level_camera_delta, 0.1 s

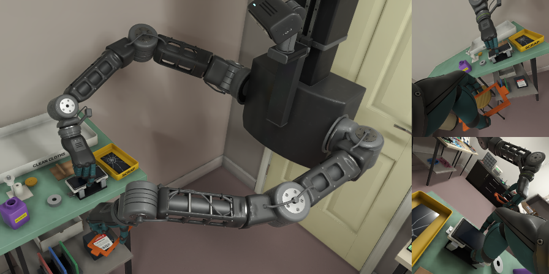R -293 860 848, -9 99 -8, 67 0 -75, 27, tips 15 18 124, 15 75 125, 6 45 63, -10 42 56. L -168 830 623, 0 100 0, 90 0 -43, 54, tips 14 -11 124, 24 -79 126, 6 -80 125, -10 -43 56. Base. Camera 907, 6 62 78, 100 -9 0

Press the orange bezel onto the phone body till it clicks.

R500501500500500500486t500499500i500499500m500500500r500500500 L500500500500500500485t503474496i499513498m500514497r500500500 B500500500
